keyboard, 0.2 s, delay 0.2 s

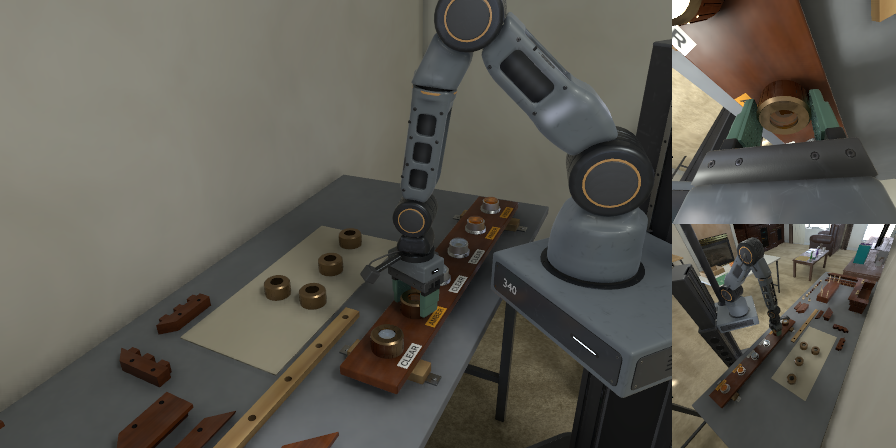R 115 609 867, 0 100 0, -63 0 78, 58. Base. Camera 1474, -3 45 89, 100 6 0

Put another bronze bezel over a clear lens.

> r1 z13
